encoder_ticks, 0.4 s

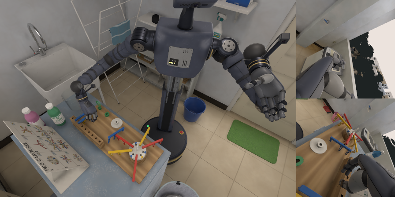R joints -20 46 26 96 82 -74 -88, 383 -481 129, 23 -14 -96, 42 91 -3, 17, tips 15 31 125, 23 63 126, 7 63 125, -10 40 66, -21 39 59. L joints 57 41 -12 139 28 -103 145, 515 247 656, 85 -52 4, -50 -80 34, 96, tips 15 12 123, 21 -106 124, 4 -106 125, -13 -107 122, -28 -104 102. Torso joints 918. Base. Camera 876 -25 1003, -64 -12 -76, -21 98 2
1817,2566,2348,3137,2986,1210,1045,17,15,31,125,23,63,126,7,63,125,-10,40,66,-21,39,59,2696,2519,1909,3627,2370,879,3697,96,15,12,123,21,-106,124,4,-106,125,-13,-107,122,-28,-104,102,918,0,0,2048

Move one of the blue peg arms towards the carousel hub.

1861,2607,2366,2959,3058,1157,935,16,15,32,125,23,63,126,6,63,126,-10,40,66,-21,40,59,2695,2520,1911,3628,2371,879,3697,96,15,12,123,21,-106,124,4,-106,125,-13,-107,122,-28,-104,102,918,0,0,2048
